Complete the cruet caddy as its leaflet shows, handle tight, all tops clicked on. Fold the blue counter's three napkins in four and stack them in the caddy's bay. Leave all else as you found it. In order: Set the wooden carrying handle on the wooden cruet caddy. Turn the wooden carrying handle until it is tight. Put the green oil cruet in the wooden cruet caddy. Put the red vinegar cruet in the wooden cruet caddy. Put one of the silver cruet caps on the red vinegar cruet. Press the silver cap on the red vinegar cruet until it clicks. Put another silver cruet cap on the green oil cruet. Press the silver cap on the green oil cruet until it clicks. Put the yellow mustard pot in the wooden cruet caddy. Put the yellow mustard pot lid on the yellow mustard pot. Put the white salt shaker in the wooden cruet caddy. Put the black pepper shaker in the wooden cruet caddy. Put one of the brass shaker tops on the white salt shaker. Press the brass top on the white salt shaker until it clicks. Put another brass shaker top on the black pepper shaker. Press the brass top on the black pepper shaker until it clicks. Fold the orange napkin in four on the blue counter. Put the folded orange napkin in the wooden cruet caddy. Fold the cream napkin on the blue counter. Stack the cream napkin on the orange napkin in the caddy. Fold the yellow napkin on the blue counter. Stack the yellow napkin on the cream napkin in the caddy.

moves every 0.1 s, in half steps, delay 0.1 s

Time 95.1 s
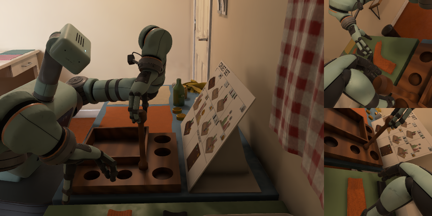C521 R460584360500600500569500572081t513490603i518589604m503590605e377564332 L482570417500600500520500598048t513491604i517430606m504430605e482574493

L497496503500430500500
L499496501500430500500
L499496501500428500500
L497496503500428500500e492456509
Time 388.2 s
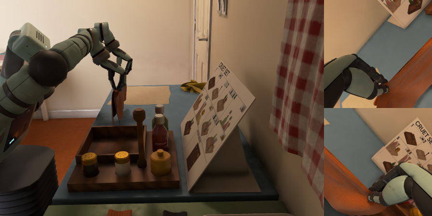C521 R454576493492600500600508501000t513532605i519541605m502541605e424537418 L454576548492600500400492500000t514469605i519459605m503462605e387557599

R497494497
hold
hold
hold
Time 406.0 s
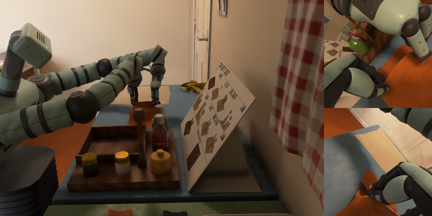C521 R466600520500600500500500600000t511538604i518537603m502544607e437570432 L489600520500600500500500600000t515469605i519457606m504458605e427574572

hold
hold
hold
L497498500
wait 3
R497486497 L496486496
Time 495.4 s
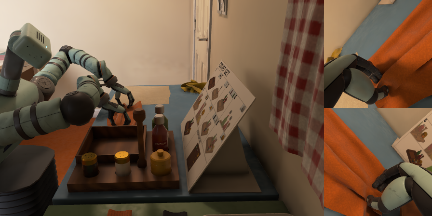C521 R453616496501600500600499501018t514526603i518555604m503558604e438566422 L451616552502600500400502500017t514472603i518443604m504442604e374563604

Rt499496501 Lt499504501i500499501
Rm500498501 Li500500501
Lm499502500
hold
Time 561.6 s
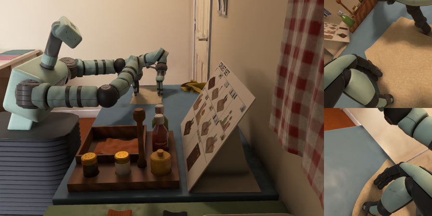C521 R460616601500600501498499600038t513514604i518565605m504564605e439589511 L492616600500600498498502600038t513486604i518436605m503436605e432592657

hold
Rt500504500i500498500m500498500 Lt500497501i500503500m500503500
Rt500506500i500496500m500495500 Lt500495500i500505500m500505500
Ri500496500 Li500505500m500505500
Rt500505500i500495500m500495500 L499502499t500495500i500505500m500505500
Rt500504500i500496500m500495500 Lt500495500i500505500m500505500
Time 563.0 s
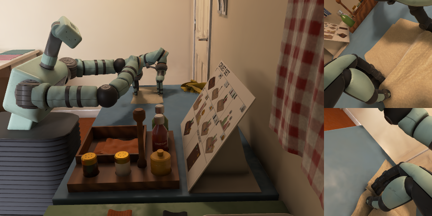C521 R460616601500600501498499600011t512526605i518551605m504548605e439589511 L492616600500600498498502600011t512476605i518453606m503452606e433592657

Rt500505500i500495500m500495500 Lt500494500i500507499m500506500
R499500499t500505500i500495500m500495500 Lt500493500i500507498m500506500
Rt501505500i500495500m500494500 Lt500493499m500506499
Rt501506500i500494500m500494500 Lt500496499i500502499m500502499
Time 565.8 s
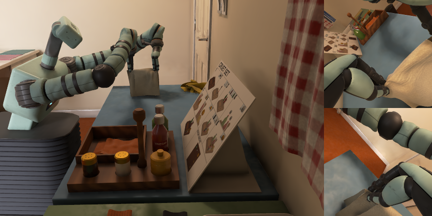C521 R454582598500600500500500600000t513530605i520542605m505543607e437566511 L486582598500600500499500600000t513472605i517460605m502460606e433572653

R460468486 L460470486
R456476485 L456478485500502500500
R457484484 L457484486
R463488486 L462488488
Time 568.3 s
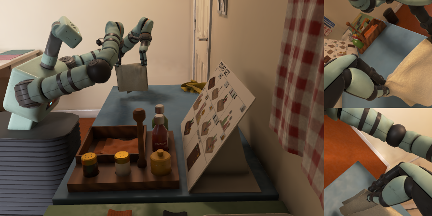C521 R441576594500600500500500600000t513530605i520542605m505543607e435561504 L473576594500600500499500600000t513472605i517460605m502460606e430569659

B500484500
B500474500
B500464500
B500456501
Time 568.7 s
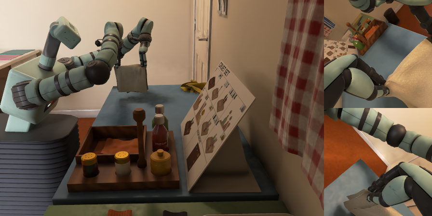C521 R441576583500600500500500600000t513531605i520542605m505543607e435561493 L473576583500600500499500600000t513472605i517460605m502460606e430568648

B501449501
B501443500
B500438500
B500435501
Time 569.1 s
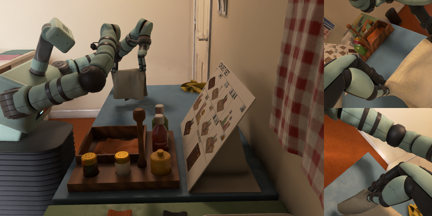C521 R441576558500600500500500600000t513530605i520542605m505543607e435561469 L473576558499600500499500600000t513472605i517460605m502460606e430569623

B500434501
B500434500
B500436500
B501439500
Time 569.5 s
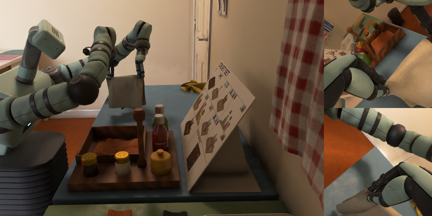C521 R441576529500600500499500600000t513530605i520542605m505543607e436561440 L473576529500600500499500600000t513472605i517460605m502460606e429569595

B501443500
B500449501
B500458501
L496496504 B500466500
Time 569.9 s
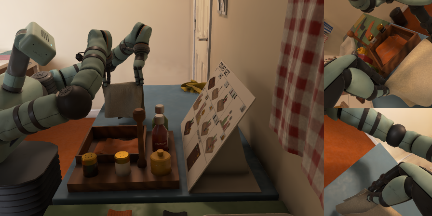C521 R441576506500600501499499600000t513530605i520542605m505543607e436561417 L473576506500600501499499600000t513472605i517460605m502460606e430569572

B500475500
B500485500
hold
hold
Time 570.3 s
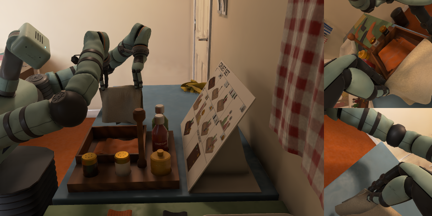C521 R441576498500600501499499600000t513531605i520542605m505543607e436561410 L473576498500600500499499600000t513472605i517460605m502460606e430569564

B500500500
hold
hold
hold
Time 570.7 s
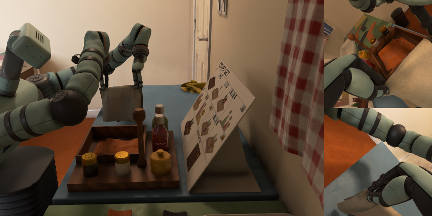C521 R441576499500600500499500600000t513531605i520542605m505543607e436561410 L473576499500600500499500600000t513472605i517460605m502460606e430569564

hold
hold
hold
hold
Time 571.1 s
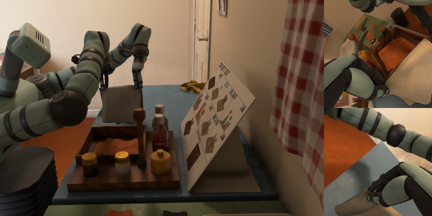C521 R441576499500600500499500600000t513531605i520542605m505543607e436561410 L473576499500600500499500600000t513472605i517460605m502460606e430569564

hold
hold
hold
hold
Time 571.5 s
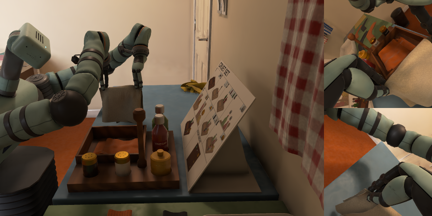C521 R441576499500600500499500600000t513531605i520542605m505543607e436561410 L473576499500600500499500600000t513472605i517460605m502460606e430569564

hold
hold
hold
hold
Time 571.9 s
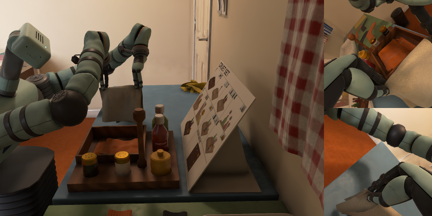C521 R441576499500600500499500600000t513531605i520542605m505543607e436561410 L473576499500600500499500600000t513472605i517460605m502460606e430569564

hold
hold
hold
hold
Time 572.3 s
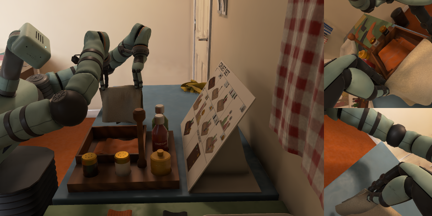C521 R441576499500600500499500600000t513531605i520542605m505543607e436561410 L473576499500600500499500600000t513472605i517460605m502460606e430569564

hold
hold
hold
hold
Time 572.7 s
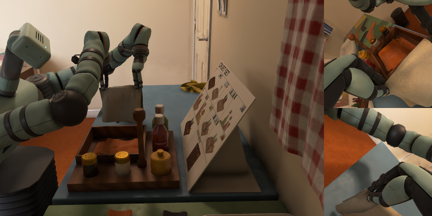C521 R441576499500600500499500600000t513531605i520542605m505543607e436561410 L473576499500600500499500600000t513472605i517460605m502460606e430569564

hold
hold
hold
hold
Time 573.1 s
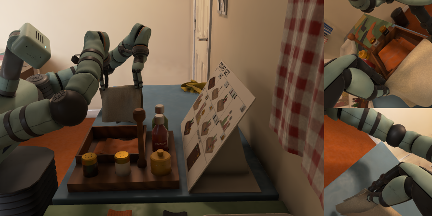C521 R441576499500600500499500600000t513531605i520542605m505543607e436561410 L473576499500600500499500600000t513472605i517460605m502460606e430569564

hold
hold
hold
hold
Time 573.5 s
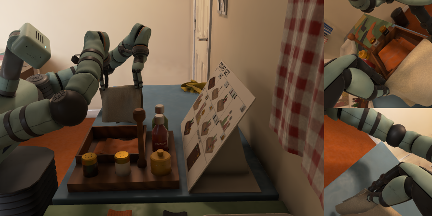C521 R441576499500600500499500600000t513531605i520542605m505543607e436561410 L473576499500600500499500600000t513472605i517460605m502460606e430569564

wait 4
R497504489 L497504489
R496512479 L496510479
R495516470 L497516472
R498518465 L497520466
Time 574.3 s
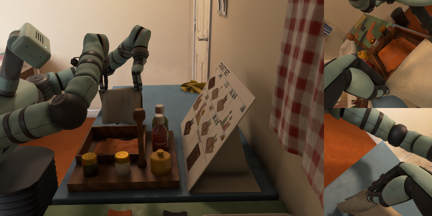C521 R441579495500600500499500600000t513531605i520542605m505543607e436563405 L473578495500600500499500600000t513472605i517460605m502460606e431570563

R497520463 L495520462
R497518460 L497518460499502499500
R497512458497500500500 L497514458
R497510455 L497508455
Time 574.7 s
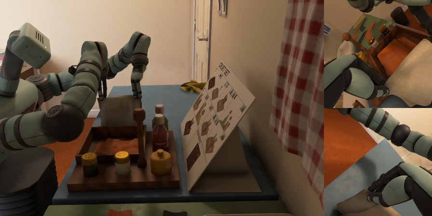C521 R441583487500600500499500600000t513531605i520542605m505543607e436567397 L473583487500600500500500600000t513472605i517460605m502460606e433573558

R495506453 L497504455499500499500
R497504452497500500500 L498504453497500500500
R498504453 L498504453497500500500
R498504456 L498504453
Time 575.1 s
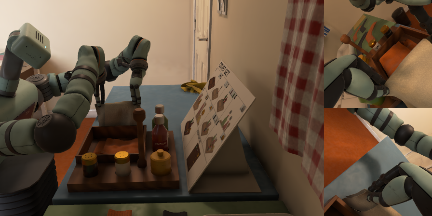C521 R441585476501600499499501600000t513531605i520542605m505543607e433569387 L473585476500600498500502600000t513472605i517460605m502460606e436574551

R498506456496500501500 L498508456497500500500
R498510456 L497512458
R497516460497500500500 L497516460496500499500
R498518462497500500500 L498518462
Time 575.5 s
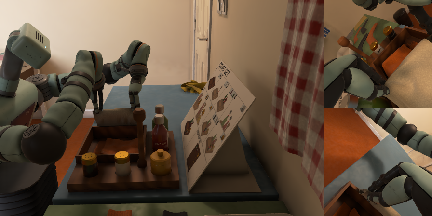C521 R441588466500600497499503600000t513531605i520542605m505543607e430571379 L473588466500600496500504600000t513472605i517460605m502460606e437575545

R498520465496500501500 L498520465
R497522466 L497520466497500500500
R495522468496500499500 L497520469496500499500
R497520469496500499500 L498522470496500499500
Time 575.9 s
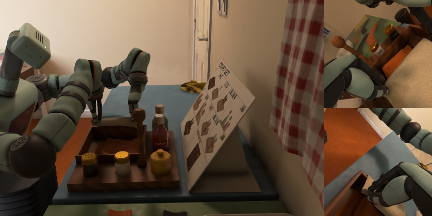C521 R441593458500600495499505600000t513530605i520542605m505543607e426574372 L473593458500600495500505600000t513472605i517460605m502460606e439579540

R498518470496500501500 L498520470496500499500
R497520469496500501500 L497518469496500499500
R497518469496500499500 L497516469494500500500
R498514470496500499500 L498514470
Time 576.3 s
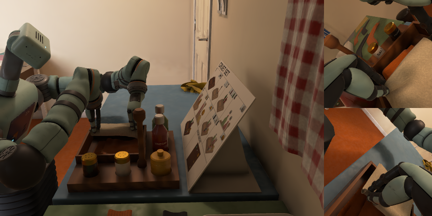C521 R441598451500600492500508600000t513530605i520542605m505543607e422576366 L473598451500600491500509600000t513472605i517460605m502460606e439583536

R497512472494500500500 L498514473497500500500
R498510473 L498512473496500499500
R498510473496500501500 L498510473496500499500
R498510473 L497510475496500499500
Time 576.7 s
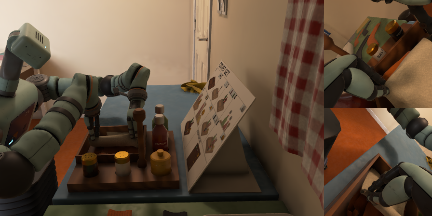C521 R441601445500599489499511599000t513530605i520542605m505543607e418577362 L473601444500599489500511599000t513472605i517460605m502460606e439585531

R497508475497500500500 L497508477497500500500
R497508477496500499500 L497506477497500500500
R497508477 L497506477
R498506479 L498506479
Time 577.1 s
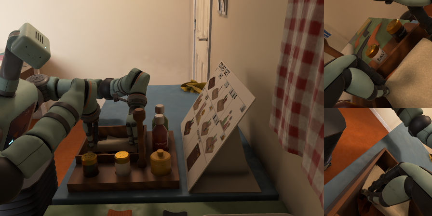C521 R441604439500599487499513599000t513530605i520542605m505543607e414578358 L473604439500599487500513599000t513472605i517460605m502460606e439586526

R498504482 L498506482497500500500
R498504484497500500500 L498504484
hold
R497498500
